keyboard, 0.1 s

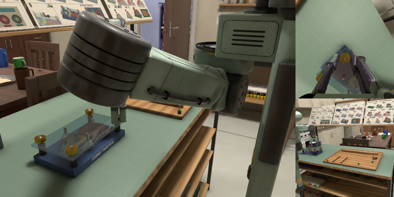R -94 303 648, 0 100 0, 35 0 -94, 34. Base. Camera 384, 0 36 93, 100 0 0

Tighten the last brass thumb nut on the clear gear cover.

> a1 w1 q12
